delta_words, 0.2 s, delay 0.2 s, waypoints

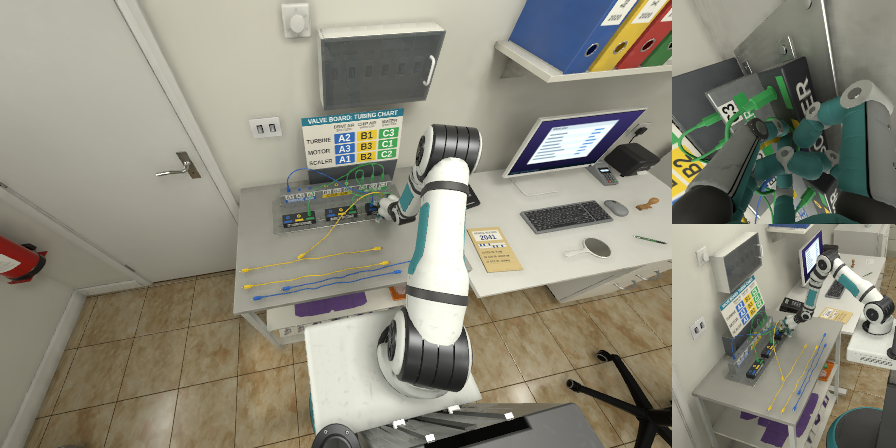R 215 840 727, -10 66 75, -91 24 -33, 15, tips 0 -4 145, 26 -8 108, 16 21 108, -8 13 146, 20 7 93. Base. Camera 1732, 0 81 59, 100 0 0

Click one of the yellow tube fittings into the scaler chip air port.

R left 2 down 3 near 1 tipnear 1 cw 4 close 14t500517487i500500500m500500500r508488493l500500501 B500500500
